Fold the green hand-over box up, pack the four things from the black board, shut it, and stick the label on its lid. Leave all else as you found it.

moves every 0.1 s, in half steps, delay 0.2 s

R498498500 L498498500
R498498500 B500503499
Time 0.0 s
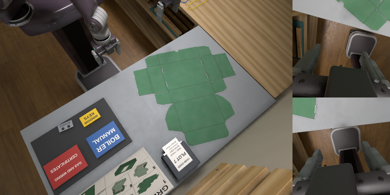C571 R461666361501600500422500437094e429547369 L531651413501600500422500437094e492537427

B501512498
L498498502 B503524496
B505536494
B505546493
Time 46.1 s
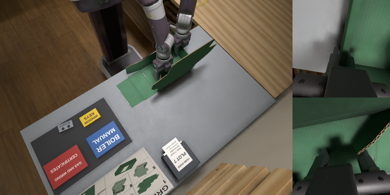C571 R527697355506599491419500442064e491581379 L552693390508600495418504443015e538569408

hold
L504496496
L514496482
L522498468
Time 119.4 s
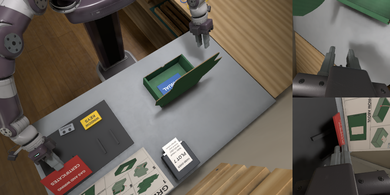C571 R418676240544566439539425447004e402591325 L578666379539585464439553559030e537553418

R498466526500502500500
R500440552500506500500
R526440574502516500500
R555460590506524500500
R569474600508530502500
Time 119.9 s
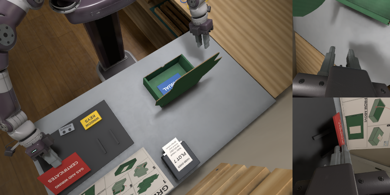C571 R418669247542566437537425446004e404575329 L578666379539585464439553559030e537553418

R571480602508530504500e576426534 Le498500498
R571480602508530504500
R571478600508528504500
R573476598514518506500
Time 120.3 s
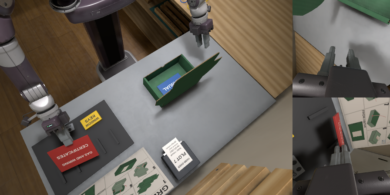C571 R432663267526569433525428435004e420559337 L578666379539585464439553559030e537553418

R579470595522506508500
R587466591532488510500
R587466585536476512500
R568470564532478510500
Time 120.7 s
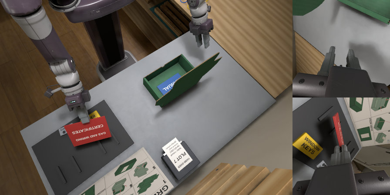C571 R449658288515578439521438425004e434546349 L578666379539585464439553559030e537553418

R548478542522484506500
R538482532516488506500
R536484530516488506500
R536482532516490506500
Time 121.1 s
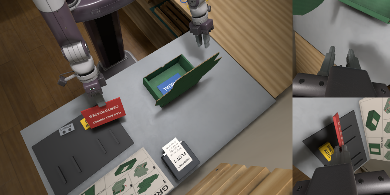C571 R461653299516589457535454418004e439541355 L578666379539585464439553559030e537553418

R552478546522486510500
R576474568532478516500
R594476579522480512500
R602486575502488498500
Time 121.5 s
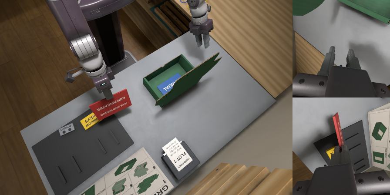C571 R471649309513596474547471417004e445537360 L578666379539585464439553559030e537553418

R600496567488494490500
R592502561484498488500
R590504559482498486500
R594508561482498484500e540520546
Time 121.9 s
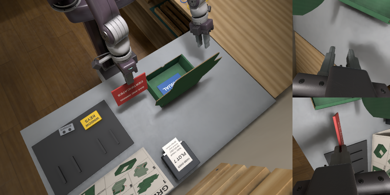C571 R492647324515596475554471421004e455537369 L578666379539585464439553559030e537553418

R596508561482498484500e544522546
R600508565480498484500
R604508567478498484500
R606506569478498482500
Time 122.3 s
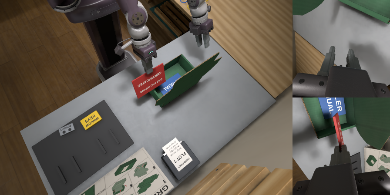C571 R512649336524590463551456426004e463543380 L578667379539585464439553559030e537553419

R600506565478498482500
R566502542486498488500
R526498518
hold
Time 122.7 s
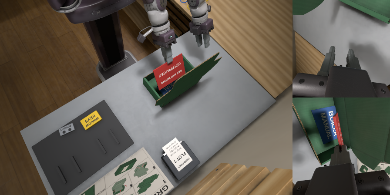C571 R534651350534580450546440435004e470553390 L578666380539585464439553559030e537553419

R496496500500500498500
hold
hold
hold
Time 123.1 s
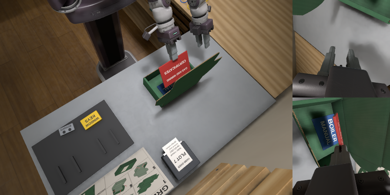C571 R535651351535579450545439435004e470553391 L578666379539585464439553559030e537553419

hold
R496498498
R494500498
hold
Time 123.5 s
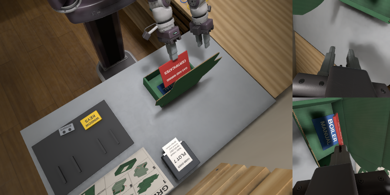C571 R535651351535579450545439435004e470553391 L578666380539585464439553559030e537553419

R496498500
hold
R498498500
R502510494
R514540476
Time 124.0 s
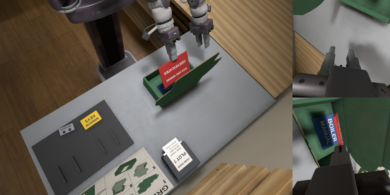C571 R535651350535579450545439435004e470553391 L578666380539585464439553559030e537553419

R522568464
R522584466
R516582476
R508562486
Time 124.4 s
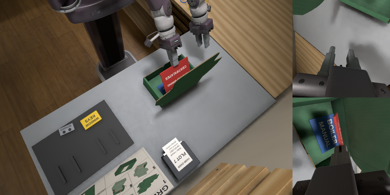C571 R539662345534579450546439435004e477565386 L578666380539585464439553559030e537553419

R502542492500500498515
R502522494502500500510
R504516492504500502520
R504522492512500506500
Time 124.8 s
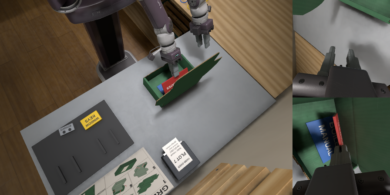C571 R541674342534579450545439435018e480575384 L578666380539585464439553559030e537553419

R500532498518500512522
R494536504524500516500
R490538508526500518514
R490540508526500518500
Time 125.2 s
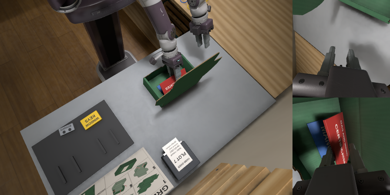C571 R542680341528586458549449429038e486576378 L578666380539585464439553559030e537553419

R494538506524500516508
R498534504522500512500
R498524504516500508500
R494514508
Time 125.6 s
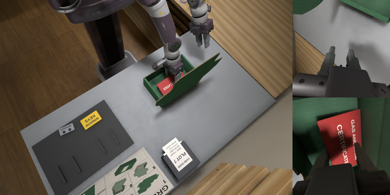C571 R541689342516595475554470421060e491581373 L578666380539585464439553559030e537553419

R490504514502498500500
R486500520
R486498518
R490498512
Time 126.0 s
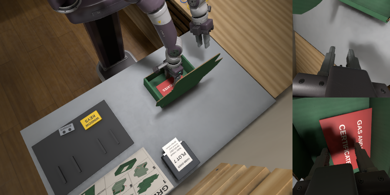C571 R540692343513597480555476420060e491583372 L578666379539585464439553559030e537553419

R496498504
hold
hold
R496450500
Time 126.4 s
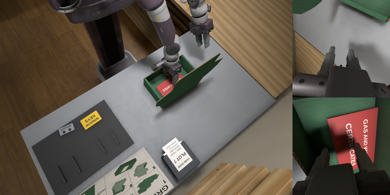C571 R538692346513597480556476420060e491581373 L578666379539585464439553559030e537553419

R494404500500502498504
R486394496500510498500
R472410488500520498511
R456434476498536494500
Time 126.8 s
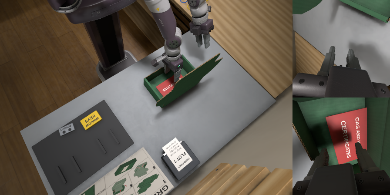C571 R538680346514597480554475420064e489573374 L578666379539585464439553559030e537553419

R440456468498552492508
R430466462498560490500
R428470462498562490500
R428474462498562492500
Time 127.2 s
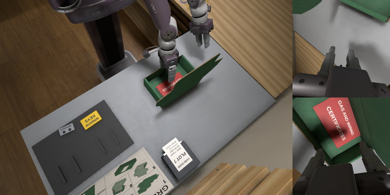C571 R526666339512596474521472406083e480557373 L578666379538585464439553559030e537553419

R428476462496562492500
R426480462496562490500
R426484462498562490500
R426488462498562490500
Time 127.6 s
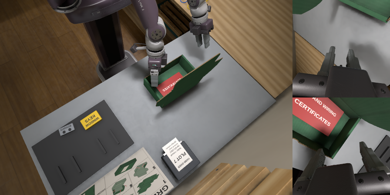C571 R511662331507595468475471408083e472551370 L578666380539585464439553559030e537553419

R426492462496560490500
R426496464496560492500e474494478
R428498466498562492500e476496474
R428502466498562490500e476500474
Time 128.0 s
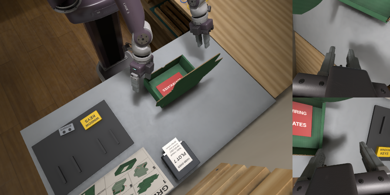C571 R496660322499594466435473429083e465549366 L578666379539585464439553559030e537553418

R428504464496560490500e474504472
R428506466496560490500
R428508466496560490500
R428512466496560490500
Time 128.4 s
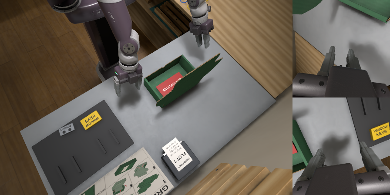C571 R481661314491594467408479466083e460549361 L578666379539585464439553559030e537553418

R430514466498560490500
R430518468498560490500
R430522468496560492500
R430528468496560492500
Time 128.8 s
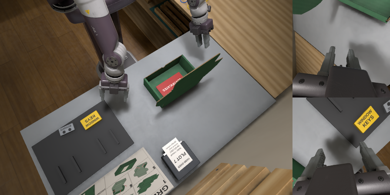C571 R466665306484595472401487510083e453552354 L578666379539585464439553559030e537553418

R432530468496558490500
R432534468496558490500
R432536468498560490500
R432538468498560490500
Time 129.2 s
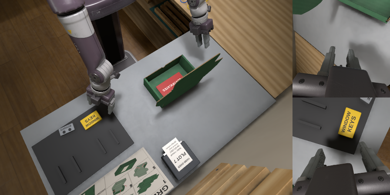C571 R451672299480595478415494553083e447558345 L578666379539585464439553559030e537553418

R438536470496556490500
R460522482496534494500
R486506494
R500496500
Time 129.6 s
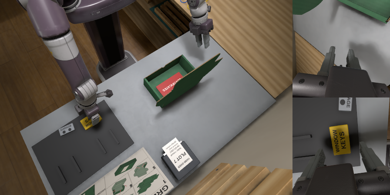C571 R439679292479597485441500581083e439566338 L578666379539585464439553559030e537553418

hold
hold
R500498500500500500500
R496518496
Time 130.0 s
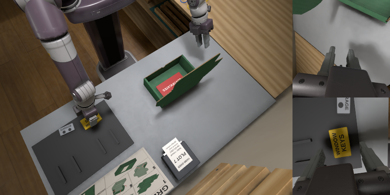C571 R439679292479597485441500581083e439566338 L578666379539585464439553559030e537553418

R490552490
R488570488
R494562494
R498538500498498500460
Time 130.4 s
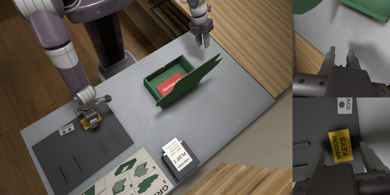C571 R437688290479597485441500581083e439574335 L578666379539585464439553559030e537553418

R500514504498498500460
R500500504500500500460
R500498502500500500500
hold
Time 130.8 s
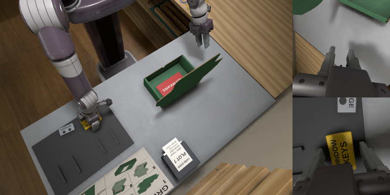C571 R437693290479597485441500580083e439578334 L578666379539585464439553559030e537553418

hold
R498498502500500500460
R498498502500500500490
R500476502500500500490
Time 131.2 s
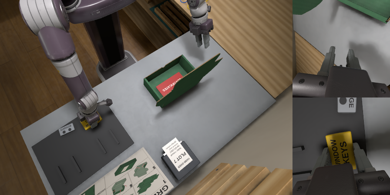C571 R437694290479597485440500580055e439579334 L578666379539585464439553559030e537553418

R500438502500500500490
R508416504500496500500
R524420512500488500500
R554438524500474500500
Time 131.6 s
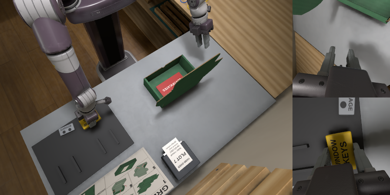C571 R438683290480597484440500580054e439570336 L578666379539585464439553559030e537553418

R588462539500460500500
R608478551502450500500
R612484559502448500500
R610484563502450498500
